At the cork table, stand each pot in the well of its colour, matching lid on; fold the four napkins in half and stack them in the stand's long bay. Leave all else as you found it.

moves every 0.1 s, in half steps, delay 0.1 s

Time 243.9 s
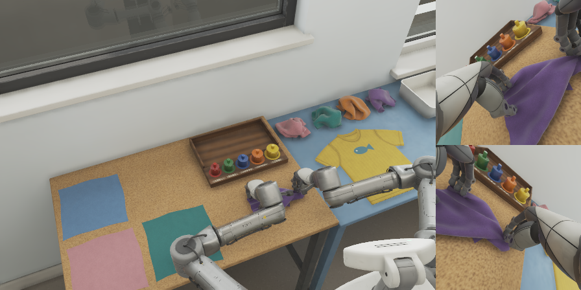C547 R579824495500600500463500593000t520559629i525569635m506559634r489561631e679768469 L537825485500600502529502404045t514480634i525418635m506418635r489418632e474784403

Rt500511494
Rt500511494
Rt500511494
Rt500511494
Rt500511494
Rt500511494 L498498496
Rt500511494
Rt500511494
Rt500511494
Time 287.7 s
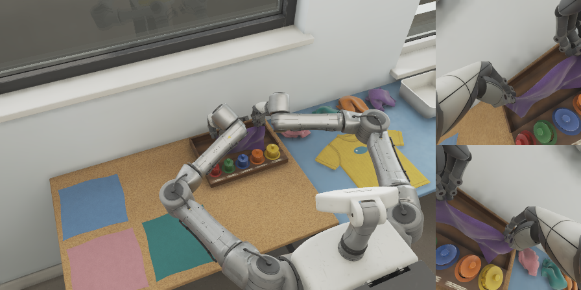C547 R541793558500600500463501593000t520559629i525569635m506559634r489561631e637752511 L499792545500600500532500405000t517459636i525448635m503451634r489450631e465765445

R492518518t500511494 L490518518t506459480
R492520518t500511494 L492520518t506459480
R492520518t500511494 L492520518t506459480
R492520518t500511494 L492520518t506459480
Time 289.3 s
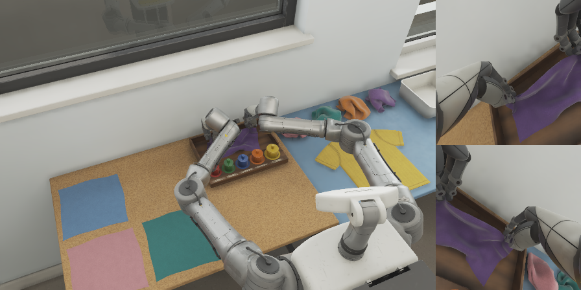C547 R534812575500600499463501593000t520559629i525569635m506559634r489561631e624763510 L492812562500600499532499405000t517459636i525448635m503451634r489450631e476772452

R494520516t500511494 L492520516t506459480
R494522514t500511494 L494520516t506459480
R496520514t500511494 L496520514t506459480
R496516512t500511494 L494518510t506459480
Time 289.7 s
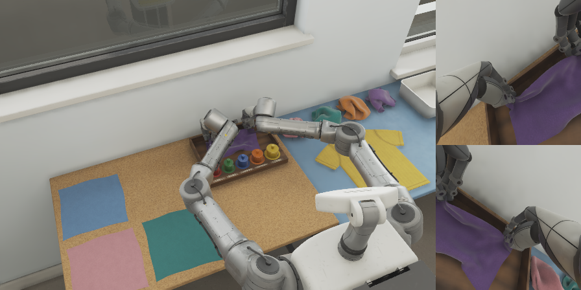C547 R533817579500600499463501593000t520559629i525569635m506559634r489561631e620765509 L490817567500600499532499405000t517459636i525448635m503451634r489450631e481774455

R496514508t500511494 L496514508t506459480
R498510506t500511494 L498510504t506459480
R498506502t500511494 L500506502t506459480
R500502500t500511494 L500502500t506459480
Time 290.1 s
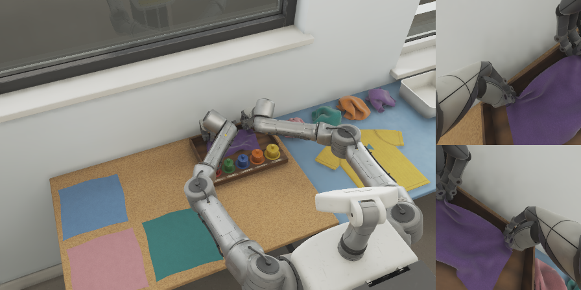C547 R532821582500600499463501593000t520559629i525569635m506559634r489561631e617767509 L489821569500600500532500405000t517459636i525448635m503451634r489450631e484775456

Rt500511494 L500502500t506459480
Rt500511494 Lt506459480
Rt500511494 Lt506459480
Rt500511494 Lt506459480
Rt500511494 Lt506459480
Rt500511494 Lt506459480
Rt500511494 Lt506459480
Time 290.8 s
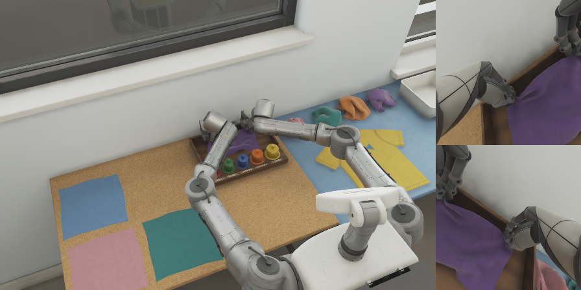C547 R531821582500600500463500593000t520559629i525569635m506559634r489561631e616768508 L489821569500600500532500405000t517459636i525448635m503452634r489451631e484775456

Rt500511494 Lt506459480
Rt500511494 Lt506459480
Rt500511494 Lt506459480
Rt500511494 Lt506459480
Rt500511494 Lt506459480
Rt500511494 Lt506459480
Rt500511494 Lt506459480
Rt500511494 Lt506459480
Rt500511494 Lt506459480
Rt500511494 Lt506459480
Rt500511494 Lt506459480
Rt500511494 Lt506459480
Rt500511494 Lt506459480
Rt500511494 Lt506459480
Rt500511494 Lt506459480
Rt500511494 Lt506459480
Rt500511494 Lt506459480
Rt500511494 Lt506459480
Rt500511494 Lt506459480
Rt500511494 Lt506459480
Rt500511494 Lt506459480
Rt500511494 Lt506459480
Rt500511494 Lt506459480
Rt500511494 Lt506459480
Rt500511494 Lt506459480
Rt500511494 Lt506459480
Rt500511494 Lt506459480
Rt500511494 Lt506459480
Rt500511494 Lt506459480
Rt500511494 Lt506459480
Rt500511494 Lt506459480
Rt500511494 Lt506459480
Rt500511494 Lt506459480
Rt500511494 Lt506459480
Rt500511494 Lt506459480
Rt500511494 Lt506459480
Rt500511494 Lt506459480
Rt500511494 Lt506459480
Rt500511494 Lt506459480
Rt500511494 Lt506459480
Rt500511494 Lt506459480
Rt500511494 Lt506459480
Rt500511494 Lt506459480
Rt500511494 Lt506459480
Rt500511494 Lt506459480
Rt500511494 Lt506459480
Rt500511494 Lt506459480
Rt500511494 Lt506459480
Rt500511494 Lt506459480
Rt500511494 Lt506459480
Rt500511494 Lt506459480
Rt500511494 Lt506459480
Rt500511494 Lt506459480
Rt500511494 Lt506459480
Rt500511494 Lt506459480
Rt500511494 Lt506459480
Rt500511494 Lt506459480
Rt500511494 Lt506459480
Rt500511494 Lt506459480
Rt500511494 Lt506459480
Rt500511494 Lt506459480
Rt500511494 Lt506459480
Rt500511494 Lt506459480
Rt500511494 Lt506459480
Rt500511494 Lt506459480
Rt500511494 Lt506459480
Rt500511494 Lt506459480
Rt500511494 Lt506459480
Rt500511494 Lt506459480
Rt500511494 Lt506459480
Rt500511494 Lt506459480
Rt500511494 Lt506459480
Rt500511494 Lt506459480
Rt500511494 Lt506459480
Rt500511494 Lt506459480
Rt500511494 Lt506459480
Rt500511494 Lt506459480
Rt500511494 Lt506459480
Rt500511494 Lt506459480
Rt500511494 Lt506459480
Rt500511494 Lt506459480
Rt500511494 Lt506459480
Rt500511494 Lt506459480
Rt500511494 Lt506459480
Rt500511494 Lt506459480
Rt500511494 Lt506459480
Rt500511494 Lt506459480
Rt500511494 Lt506459480
Rt500511494 Lt506459480
Rt500511494 Lt506459480
Rt500511494 Lt506459480
Rt500511494 Lt506459480
Rt500511494 Lt506459480
Rt500511494 Lt506459480
Rt500511494 Lt506459480
Rt500511494 Lt506459480
Rt500511494 Lt506459480
Rt500511494 Lt506459480
Rt500511494 Lt506459480
Rt500511494 Lt506459480
Rt500511494 Lt506459480
Rt500511494 Lt506459480
Rt500511494 Lt506459480
R500498496t500511494 L502502496t506459480
R502498494t500511494 L504502492t506459480
R502496494t500511494 L504502490500500498500t506459480
R502496494502500500500t500511494 L504500490t506459480
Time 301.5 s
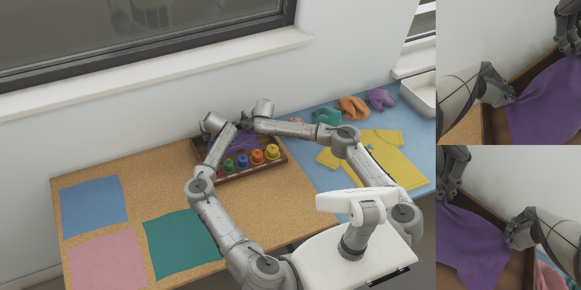C547 R532821581500600500463500593000t520559629i525569635m506559634r489561631e617768509 L490821569500600500532500405000t517459636i525448635m503451634r489450631e484775456

Rt500511494 L504498492t506459480
Rt500511494 Lt506459480
R502498498t500511494 Lt506459480
R502498498t500511494 L500498496t506459480
Rt500511494 Lt506459480
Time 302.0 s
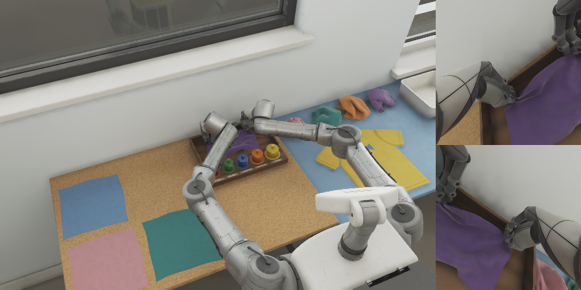C547 R532821581500600500463500593000t520559629i525569635m506559634r489561631e617768509 L490821568500600500532500405000t517459636i525448635m503451634r489450631e482776455

Rt500511494 Lt506459480
Rt500511494 Lt506459480
Rt500511494 Lt506459480
Rt500511494 Lt506459480
Rt500511494 Lt506459480
Rt500511494 Lt506459480
Rt500511494 Lt506459480
Rt500511494 Lt506459480
Rt500511494 Lt506459480
Rt500511494 Lt506459480
Rt500511494 Lt506459480
Rt500511494 Lt506459480
Rt500511494 Lt506459480
Rt500511494 Lt506459480
Rt500511494 Lt506459480
Rt500511494 Lt506459480
Rt500511494 Lt506459480
Rt500511494 Lt506459480
Rt500511494 Lt506459480
Rt500511494 Lt506459480
Rt500511494 Lt506459480
Rt500511494 Lt506459480
Rt500511494 Lt506459480
Rt500511494 Lt506459480
Rt500511494 Lt506459480
Rt500511494 Lt506459480
Rt500511494 Lt506459480
Rt500511494 Lt506459480
Rt500511494 Lt506459480
Rt500511494 Lt506459480
Rt500511494 Lt506459480
Rt500511494 Lt506459480
Rt500511494 Lt506459480
Rt500511494 Lt506459480
Rt500511494 Lt506459480
Rt500511494 Lt506459480
Rt500511494 Lt506459480
Rt500511494 Lt506459480
Rt500511494 Lt506459480
Rt500511494 Lt506459480
Rt500511494 Lt506459480
Rt500511494 Lt506459480
Rt500511494 Lt506459480
Rt500511494 Lt506459480
Rt500511494 Lt506459480
Rt500511494 Lt506459480
Rt500511494 Lt506459480
Rt500511494 Lt506459480
Rt500511494 Lt506459480
Rt500511494 Lt506459480
Rt500511494 Lt506459480
Rt500511494 Lt506459480
Rt500511494 Lt506459480
Rt500511494 Lt506459480
Rt500511494 Lt506459480
Rt500511494 Lt506459480
Rt500511494 Lt506459480
Rt500511494 Lt506459480
Rt500511494 Lt506459480
Rt500511494 Lt506459480
Rt500511494 Lt506459480
Rt500511494 Lt506459480
Rt500511494 Lt506459480
Rt500511494 Lt506459480
Rt500511494 Lt506459480
Rt500511494 Lt506459480
Rt500511494 Lt506459480
Rt500511494 Lt506459480
Rt500511494 Lt506459480
Rt500511494 Lt506459480
Rt500511494 Lt506459480
Rt500511494 Lt506459480
Rt500511494 Lt506459480
Rt500511494 Lt506459480
Rt500511494 Lt506459480
Rt500511494 Lt506459480
Rt500511494 Lt506459480
Rt500511494 Lt506459480
Rt500511494 Lt506459480
Rt500511494 Lt506459480
Rt500511494 Lt506459480
Rt500511494 Lt506459480
Rt500511494 Lt506459480
Rt500511494 Lt506459480
Rt500511494 Lt506459480
Rt500511494 Lt506459480
Rt500511494 Lt506459480
Rt500511494 Lt506459480
Rt500511494 Lt506459480
Rt500511494 Lt506459480
Rt500511494 Lt506459480
Rt500511494 Lt506459480
Rt500511494 Lt506459480
Rt500511494 Lt506459480
Rt500511494 Lt506459480
Rt500511494 Lt506459480
Rt500511494 Lt506459480
Rt500511494 Lt506459480
Rt500511494 Lt506459480
Rt500511494 Lt506459480
Rt500511494 Lt506459480
Rt500511494 Lt506459480
Rt500511494 Lt506459480
Rt500511494 Lt506459480
Rt500511494 Lt506459480
Rt500511494 Lt506459480
Rt500511494 Lt506459480
Rt500511494 Lt506459480
Rt500511494 Lt506459480
Rt500511494 Lt506459480
R502494496t500511494 L502496496t506459480
R502492494t500511494 L502492494t506459480
R504488490t500511494 L502486490t506459480
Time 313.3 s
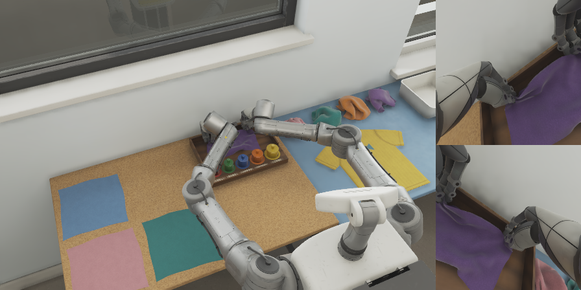C547 R532821581500600500463500593000t520559629i525569635m506559634r489561631e618768509 L490821568500600500532500405000t517459636i525448635m503451634r489450631e482776455

R506482488t500511494 L504482488t506459480
R508478486t500511494 L508478486t506459480e494486500
R508474484t500511494 L508474484t506459480
R508472482t500511494 L506470482t506459480
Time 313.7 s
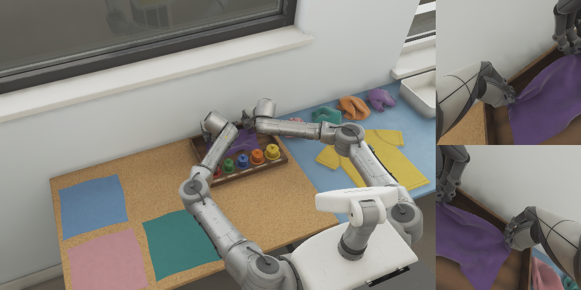C547 R533817579500600501463499593000t520559629i525569635m506559634r489561631e620766509 L491818566500600500532500405000t517459636i525448635m503451634r489450631e480774454

R510470480t500511494 L508468482t506459480
R510470480498500500500t500511494 L508468482498500500500t506459480
R508468480t500511494 L508468482t506459480
R508468482t500511494 L508468482t506459480
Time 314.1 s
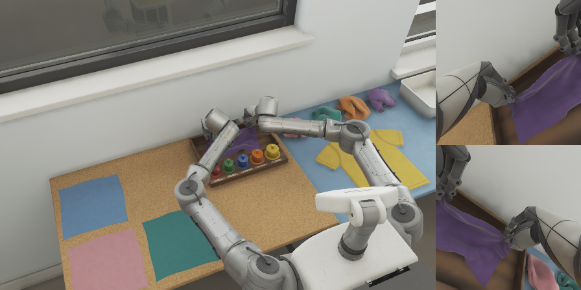C547 R534811575500600500463500593000t520559629i525569635m506559634r489561631e624763510 L492811562500600500532500405000t517459636i525448635m503451634r489450631e476772452

R508470480t500511494 L508468482t506459480
R510472480t500511494e510482502 L508470480t506459480e498494502
R510472480t500511494 L508472480t506459480e492486496
R509470478t500511494 L507472478t506459480e490486494
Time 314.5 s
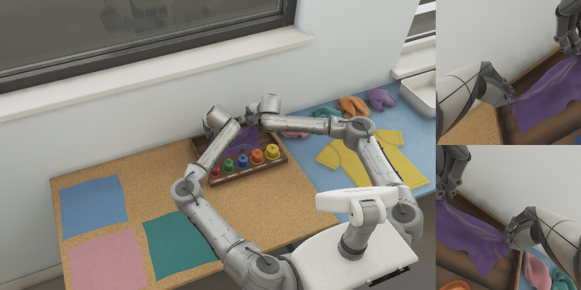C547 R536805571500600500463500593000t520559629i525569635m506559634r489561631e628759511 L494805558500600500532500405000t517459636i525448635m503451634r489450631e473770450

R509472478t500511494 L507470478t506459480
R507472478t500511494 L509470478t506459480
R509472478t500511494 L509472478t506459480
R509472478t500511494 L509472478t506459480
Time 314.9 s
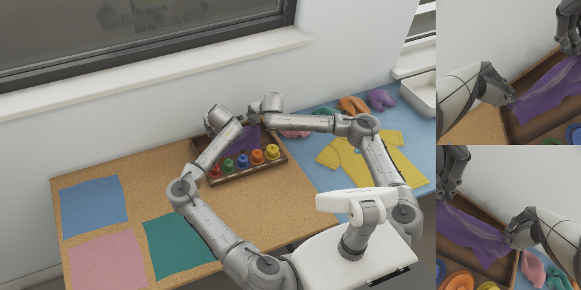C547 R537799567500600500463500593000t520559629i525569635m506559634r489561631e631756511 L495799554500600500532500405000t517459636i525448635m503451634r489450631e470767448

R509472478t500511494 L510472480t506459480
R509472478t500511494 L509472478t506459480
R509472478t500511494 L509472478t506459480
R507472476t500511494 L509474478t506459480
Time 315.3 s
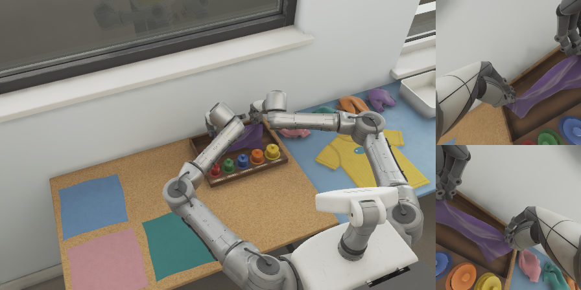C547 R540794562500600500463500593000t520559629i525569635m506559634r489561631e634753511 L497793550500600500532500405000t517459636i525448635m503451634r489450631e468765447

R509474476t500511494 L509474478t506459480
R511480476t500511494e510488500 L509480474t506459480
R511486476t500511494e510490500 L509484474t506459480
R509490476t500511494e508496500 L509490476t506459480
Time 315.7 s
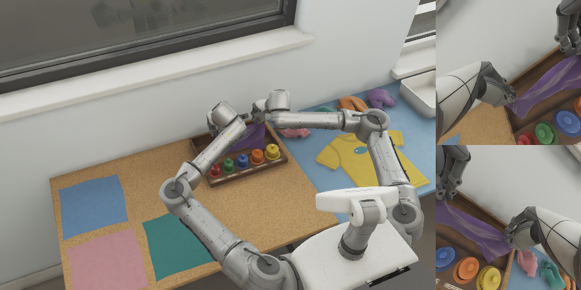C547 R541789557500600500463500593000t520559629i525569635m506559634r489561631e637750511 L499789545500600500532500405000t517459636i525448635m503451634r489450631e466762445

R510494480t500511494e506500500 L510494480t506459480
R506494486t500511494e502500500 L506494486t506459480
R504496490t500511494 L504496490t506459480
R502498492t500511494 Lt506459480
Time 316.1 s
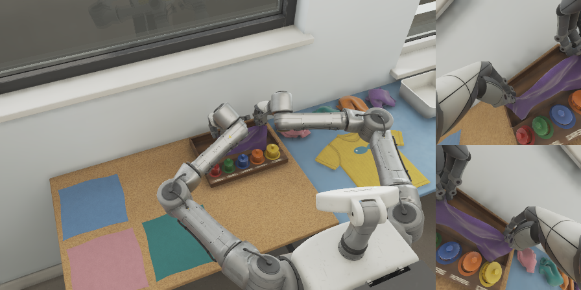C547 R543788554500600500463500593000t520559629i525569635m506559634r489561631e640749511 L500788541500600500532500405000t517459636i525448635m503451634r489450631e464762443

R502498496t500511494 L502498496t506459480
Rt500511494 Lt506459480
Rt500511494 Lt506459480
Rt500511494 Lt506459480
